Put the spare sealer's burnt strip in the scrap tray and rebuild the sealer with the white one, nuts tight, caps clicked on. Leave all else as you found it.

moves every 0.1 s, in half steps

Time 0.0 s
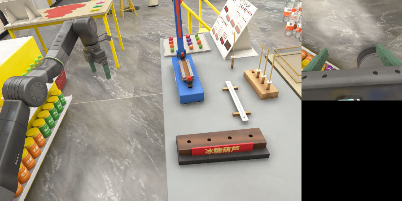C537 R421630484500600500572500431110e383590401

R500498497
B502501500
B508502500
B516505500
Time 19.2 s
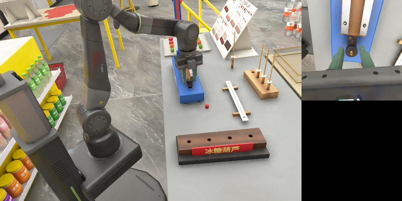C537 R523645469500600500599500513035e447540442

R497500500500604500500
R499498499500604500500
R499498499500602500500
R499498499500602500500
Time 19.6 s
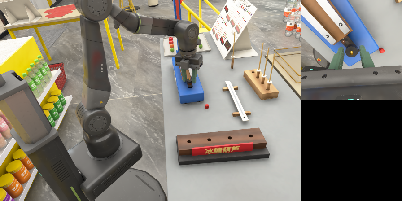C537 R523645469500600500580500440035e447540442

R497500500500604500500
R500500500500604500500
R500500500500602500500
R499498499500602500500
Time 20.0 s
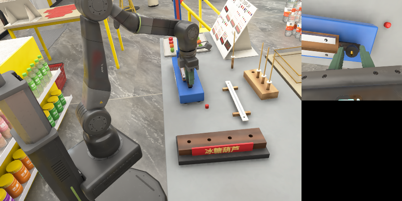C537 R523645469500600500515500401035e447541442

R497498500500604500500
R497498500500604500500
R499500499500602500500
R499500499500602500500
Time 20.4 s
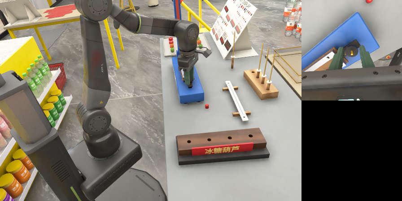C537 R523645469500600500450500414035e447541442

R499498499500604500500
R499498501501604499500
R499498501501600499500
R499498499500590500500
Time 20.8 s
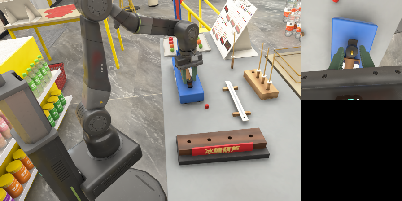C537 R523645469500600500402500482035e447540442

R499500499500574500500
R499500499500544500500
hold
hold
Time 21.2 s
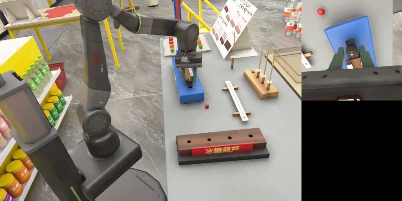C537 R523645469500600500402500518035e447540442

hold
R497498500500500500465
hold
hold
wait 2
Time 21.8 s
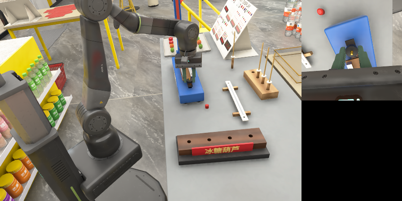C537 R523645469500600500402500518027e447540442

hold
R500500500500482500500
R500500500500454500500
R500500500500428500500
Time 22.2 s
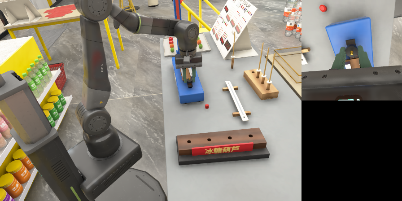C537 R523645469500600500400500502027e447540442

R500500500500410500500
R500500500500400500500
R500500500500398500500
R500500500500396500500
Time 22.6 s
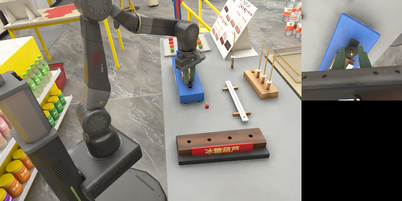C537 R523645469500600500423500436027e447540442

R500500500500396500500
R500500500500396500500
R500500500500398500500
R500500500500398500500
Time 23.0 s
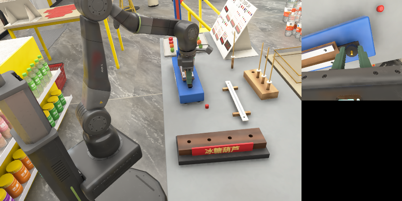C537 R523645469500600500490500400027e447540442

R500500500500396500500
R500500500500396500500
R500500500500396500500
R500500500500396500500
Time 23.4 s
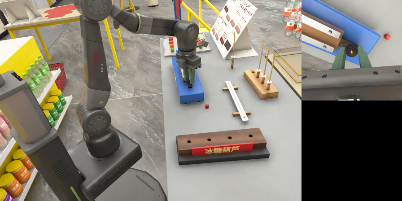C537 R523645469500600500563500422027e447540442

R500500500500398500500
R500500500501398501500
R500500500501396501500
R500500500500396500500
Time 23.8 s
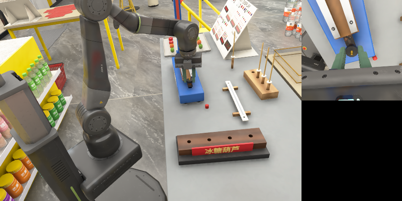C537 R523645469500600500599500489027e447540442

R500500500500396500500
R500500500500398500500
R500500500500398500500
R500500500500396500500
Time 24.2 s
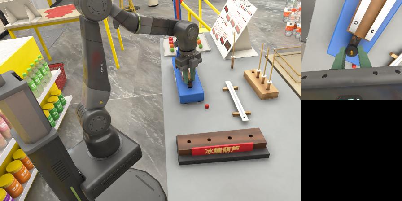C537 R523644469500600500579500561027e446540442

R500500500500396500500
R500500500500396500500
R500500500500396500500
R500500500500404500500
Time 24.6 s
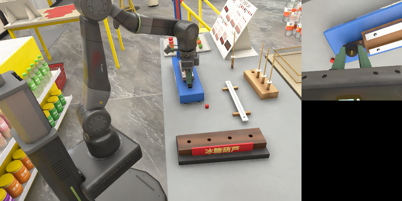C537 R523644469500600500522500597027e446540442

R500500500500416500500
R500500500500442500500
R500500500500474500500
hold
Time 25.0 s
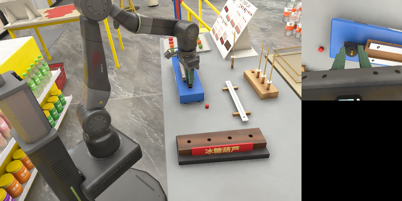C537 R523644469500600500470500595027e447540442

hold
R500500500500500500510
R500500500500500500508
hold
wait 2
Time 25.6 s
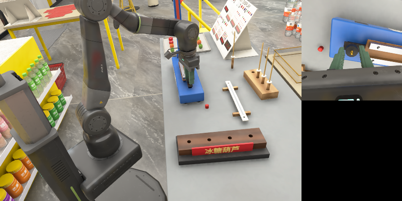C537 R523645469500600501469499595035e447540442

hold
R497498500499506499500
R497498500500530500500
R497498500500560500500
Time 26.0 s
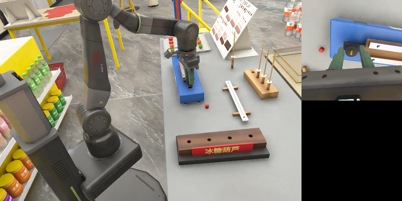C537 R523644469500600500478500598035e447540442

R499500499500584500500
R499500499500596500500
R499498499500602500500
R499498499500602500500
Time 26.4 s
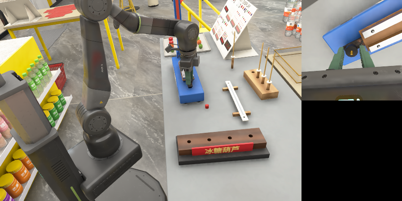C537 R523645469500600500545500589035e447540442

R497498500500602500500
R497500500500604500500
R499500499500604500500
R499500499500602500500
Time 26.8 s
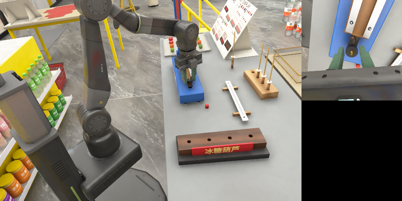C537 R523645469500600500595500532035e446540442

R500498500500602500500
R499498501500604500500
R497498500500604500500
R499500499500602500500
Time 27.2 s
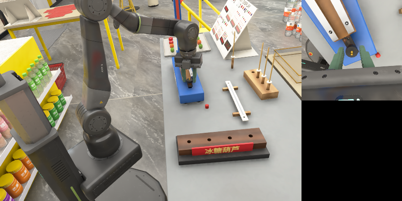C537 R523644469500600500594500465035e446540442

R499500499500602500500
R499500499500604500500
R497498500500604500500
R499498499500602500500
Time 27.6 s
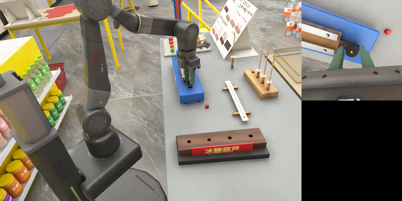C537 R523645469500600500534500406035e447540442

R500498500500602500500
R500500500500604500500
R497500500501604499500
R497498500501602499500
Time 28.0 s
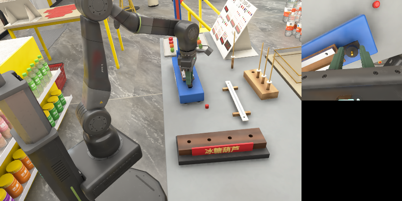C537 R523645469500600500458500409035e447540442

R499498499500602500500
R499498499500604500500
R499500499500604500500
R497498500500600500500
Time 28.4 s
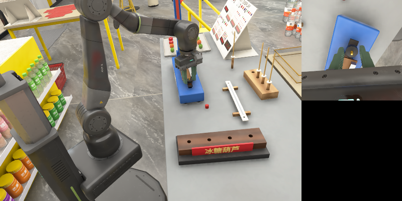C537 R523645469500600500406500465035e447540442

R499498501500590500500
R500498500500574500500
R499500499500544500500
hold
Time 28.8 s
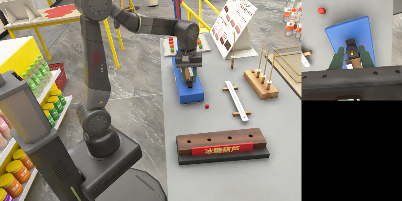C537 R523645469500600500401500517035e447540442

hold
hold
R499498499500500500465
hold
hold
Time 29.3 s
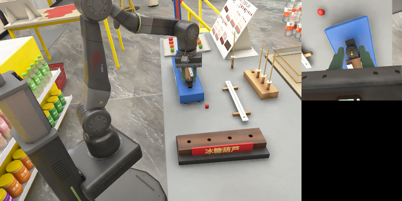C537 R523644469500600500402500518029e447540442

R499500501
hold
hold
R499500501501482499500
R500500500501454499500
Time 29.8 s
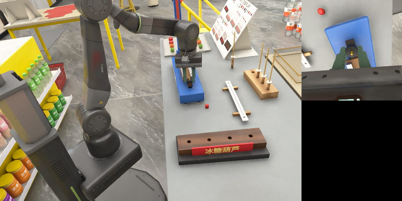C537 R523644469500600500401500513025e447540442

R500500500500428500500
R499500501500410500500
R499500501500400500500
R499500501500396500500
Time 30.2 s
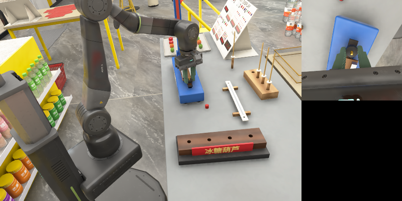C537 R523644469500600500412500452025e447540442

R499500501501396499500
R499500501501398499500
R499500501500398500500
R497500500500396500500
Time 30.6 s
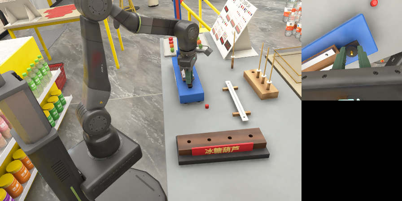C537 R523644469500600500462500408025e447540442

R497500500500396500500
R497500500500396500500
R497500500500396500500
R497500500500398500500
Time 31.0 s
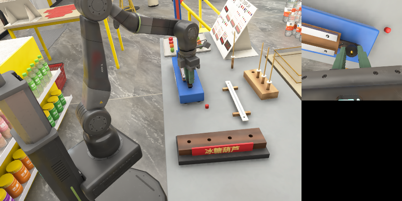C537 R523644469500600500538500408025e446540442

R499500499500398500500
R499500499501396501500
R499500499500396500500
R499500499500398500500
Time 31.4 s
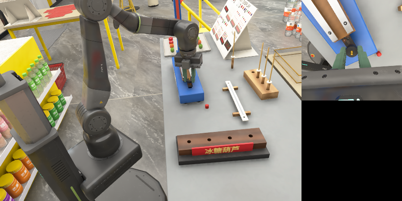C537 R523644469500600500595500470025e446540442

R499500499500398500500
R499500499500396500500
R499500499500396500500
R499500499500396500500
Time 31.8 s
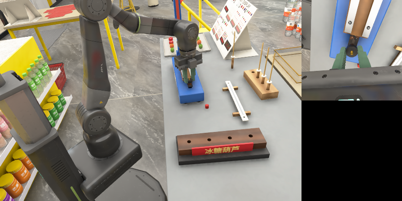C537 R523644469500600500589500545025e446540442

R500500500500396500500
R500500500500398500500
R500498500500398500500
R500498500500396500500
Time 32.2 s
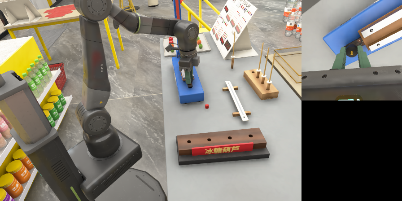C537 R523644469500600500541500591025e446540442

R500496500499404499500
R500496500499416499500
R500496500500440500500
R500496500500472500500
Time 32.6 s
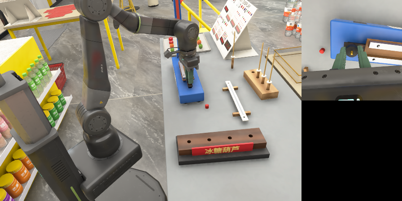C537 R523644469500600500472500596025e446540442

hold
hold
R500496500499500499510
hold
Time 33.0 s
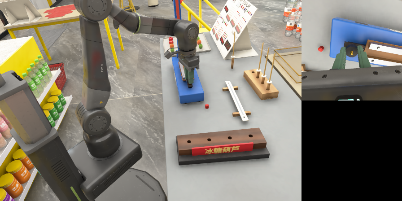C537 R523644469500600500469500595025e446540442

R500496500500502500500
hold
R497498500500506500500
R497500500500530500500
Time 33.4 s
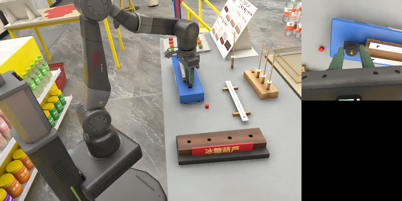C537 R523644469500600500474500596035e446540442

R499500499500560500500
R499500499500582500500
R499498499500596500500
R497498500500602500500
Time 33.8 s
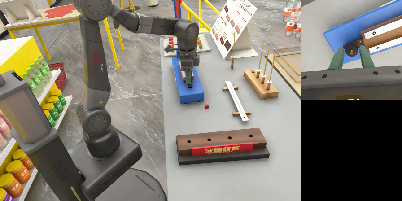C537 R523644469500600500536500593035e446540442

R499500501500604500500
R500500500500602500500
R499500499500602500500
R499498499500604500500
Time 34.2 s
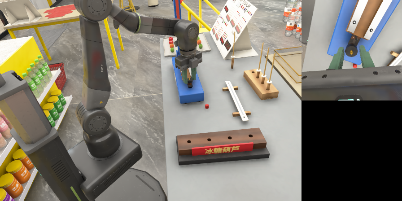C537 R523644469500600500591500541035e446540442

R497498500500604500500
R497500500500602500500
R499500499500602500500
R499500499500604500500
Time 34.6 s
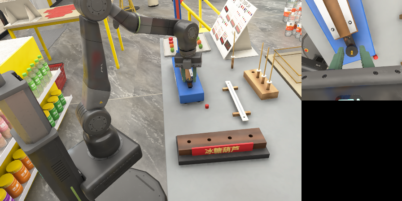C537 R523644469500600500594500466035e446540442

R499498499500604500500
R499498501500602500500
R500498500500602500500
R499500499500604500500
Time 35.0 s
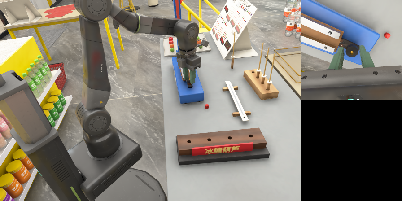C537 R523644469500600500543500410035e446540442

R499500499500604500500
R497500500500602500500
R497500500500602500500
R499500499500604500500
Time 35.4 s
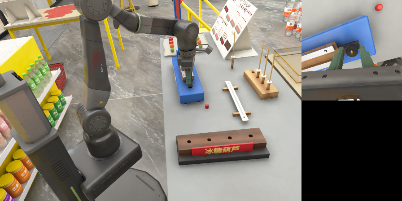C537 R523644469500600499467499405035e446540442

R499498499500604500500
R500498500501604499500
R500500500501602499500
R499500499500602500500
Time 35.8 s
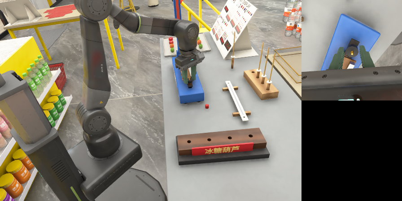C537 R523644469500600500410500455035e446540442

R497500500500602500500
R497498500500590500500
R497498500500574500500
R499498499501544499500
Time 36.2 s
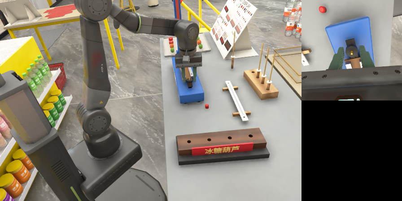C537 R523644469500600500401500516035e447540442

hold
hold
hold
R500500500500500500465
hold
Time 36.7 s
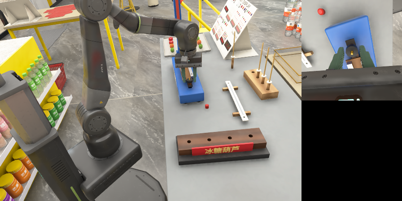C537 R523644469500600500402500518035e446540442

hold
R497498500
hold
hold
R499498499500482500500
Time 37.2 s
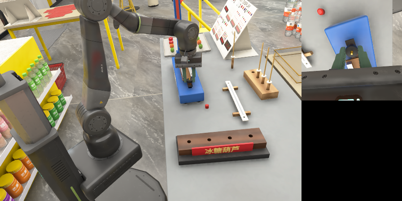C537 R523644469500600500401500516027e446540442

R499498499500454500500
R499498499500428500500
R499498499500410500500
R500498500500400500500
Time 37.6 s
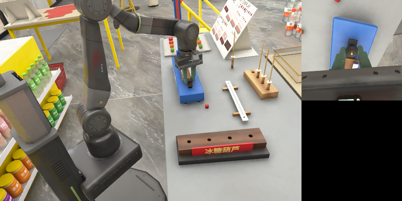C537 R523644469500600500408500460027e446540442

R500498500500398500500
R500498500500398500500
R500498500500396500500
R500498500500396500500
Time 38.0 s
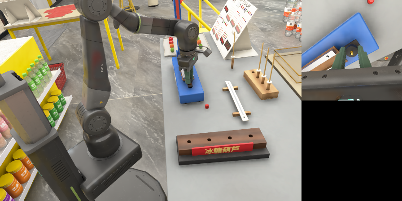C537 R523644469500600500462500407027e447540442

R500498500500396500500
R500498500500396500500
R500498500500398500500
R500498500500398500500
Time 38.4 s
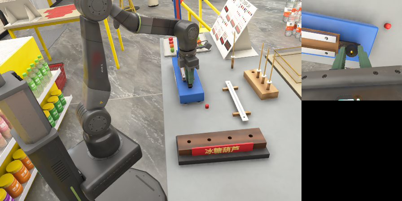C537 R523644469499600500538500407027e447540442

R500498500500396500500
R500498500500396500500
R500498500501396499500
R500498500501396499500
